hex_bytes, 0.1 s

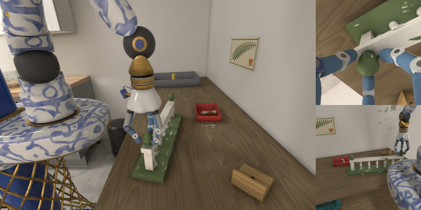R -45 256 389, -1 100 0, 96 1 29, 36, tips 0 -26 147, 22 12 147, -22 13 147. Base. Camera 391, -2 38 93, 100 6 0

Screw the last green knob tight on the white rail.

8008008007F47FF52ABF6800800800800800800800800800800800800
